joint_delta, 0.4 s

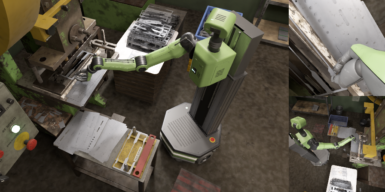R joints 52 23 55 -70 -161, 733 -483 822, 81 -54 -21, -19 9 -98, 0, tips 16 41 124, 23 51 126, 4 52 124, -12 47 121. Torso joints 528. Base. Camera 853 658 1978, -30 -53 -79, -88 48 1

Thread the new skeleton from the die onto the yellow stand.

R477507596418446500t502527486i496481490m501494497r500500500 B500500500
